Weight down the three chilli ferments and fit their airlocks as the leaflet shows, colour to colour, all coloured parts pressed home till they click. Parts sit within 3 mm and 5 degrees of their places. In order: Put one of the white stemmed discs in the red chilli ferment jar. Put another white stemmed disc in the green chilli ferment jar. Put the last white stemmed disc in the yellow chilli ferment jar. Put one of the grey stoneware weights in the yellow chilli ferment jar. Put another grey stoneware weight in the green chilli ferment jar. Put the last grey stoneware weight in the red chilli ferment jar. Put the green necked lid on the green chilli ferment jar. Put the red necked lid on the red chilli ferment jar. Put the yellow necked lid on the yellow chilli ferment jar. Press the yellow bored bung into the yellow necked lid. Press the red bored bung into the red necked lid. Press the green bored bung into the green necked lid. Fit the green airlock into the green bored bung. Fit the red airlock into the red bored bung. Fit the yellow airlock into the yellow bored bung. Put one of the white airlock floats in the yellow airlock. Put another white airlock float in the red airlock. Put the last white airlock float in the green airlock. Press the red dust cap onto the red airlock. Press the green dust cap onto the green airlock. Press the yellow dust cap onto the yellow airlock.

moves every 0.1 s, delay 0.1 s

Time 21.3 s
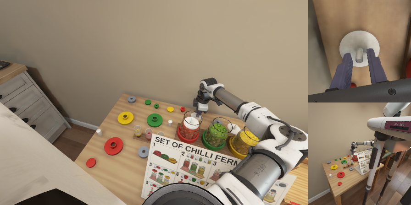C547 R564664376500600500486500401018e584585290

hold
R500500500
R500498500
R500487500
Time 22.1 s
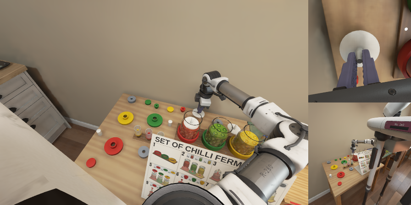C547 R564651375500600501486500401011e586580288

R508438478
R511443469
R514449461
R515461452
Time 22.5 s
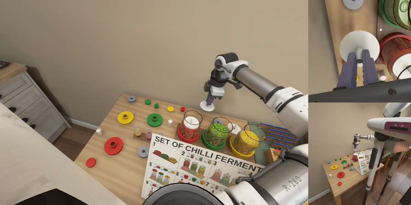C547 R568625365500600501486501401011e590566278

R515473446499499500500
R514489445
R512501450
R508510463
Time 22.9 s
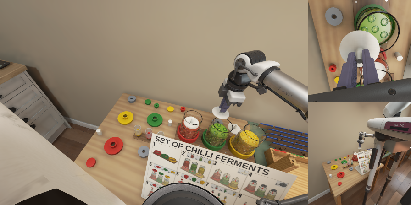C547 R574616343500600501487501401011e594559257

R505512477
R502509490
hold
hold
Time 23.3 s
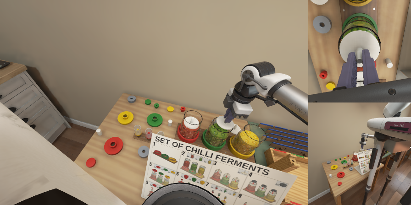C547 R576619335500600500487500401011e595561246

hold
R499510500
R498520501
R498527501
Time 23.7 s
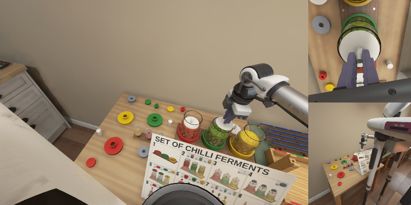C547 R575622335500600500487500401011e596562246

R499528501
R500525500
R500520500500500500515
R500512500
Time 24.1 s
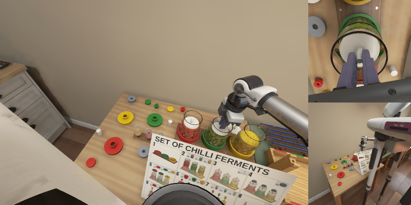C547 R575633335500600500487500401011e596567247

hold
hold
hold
hold
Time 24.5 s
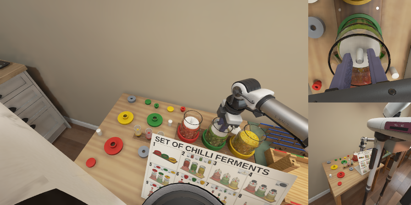C547 R575635335500600500487500401026e596569247

R500498500
R500492500
R500486500
R500484500
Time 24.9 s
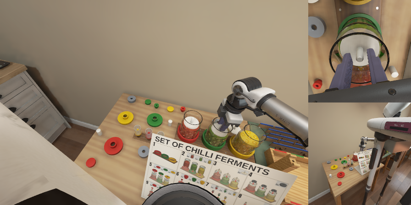C547 R575633335500600500487500401026e596568247

R500486500
R500492500
R500497500
hold
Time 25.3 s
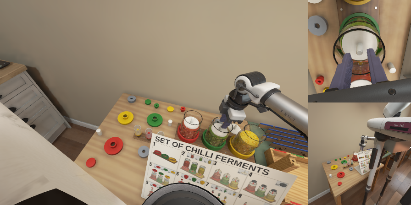C547 R575628335500600500487500401026e596565247

hold
R508495507500500500508
R518492516
R531495527500501500500
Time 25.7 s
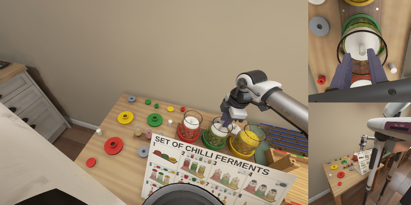C547 R577627337500600500487500401027e596565248

R541502534500502500500
R547511535500502500500
R549521531501502500500
R547535522501502499500
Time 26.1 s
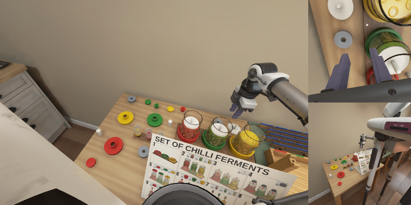C547 R594629350499600499485499401034e595567258

R542545512501502499500
R533549504500502499500
R524546499
R514537498
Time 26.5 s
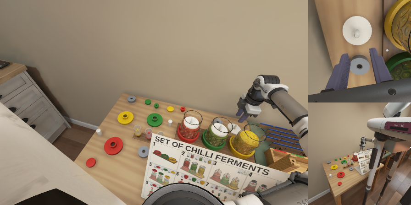C547 R609645355499600500482500402034e594577266

R508526498
R503514498
hold
hold
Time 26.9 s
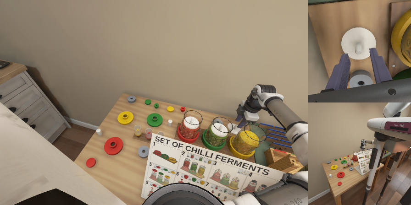C547 R613657354500600500482500402034e594583267

hold
Re500495501
R499500501
Re497465508
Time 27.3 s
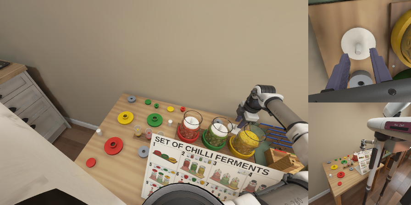C547 R613657354500600500482500402034e594582267

Re494451513
Re492456514
Re490465514
R500499501e488467516
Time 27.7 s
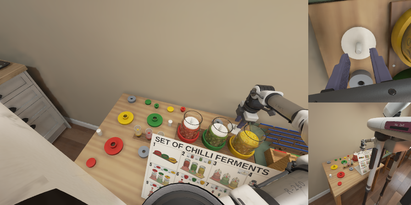C547 R613657354500600500482500402034e592567271

Re487471516
Re485473518
Re483474519
Re482477520
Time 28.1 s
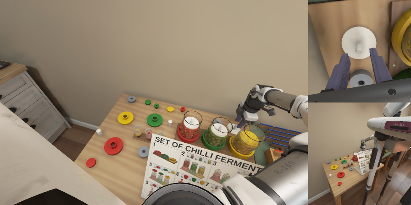C547 R613657354500600500481500402034e587555278

R499500501501500500500e484482518
R500499501e489488511
hold
hold
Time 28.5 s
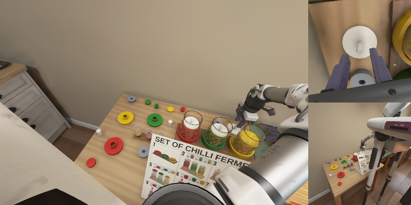C547 R613657354500600501481501402034e581547285

hold
R501509499e505509499
R503518499e509518497
R503521499e510521496
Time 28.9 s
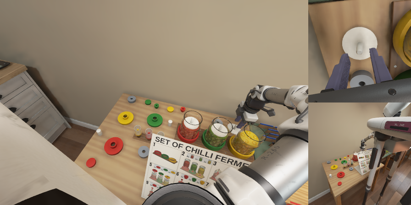C547 R614659354500600500481500402034e581548285

R501517500500500500466e508517495
R500509500e505511498
hold
R500501500
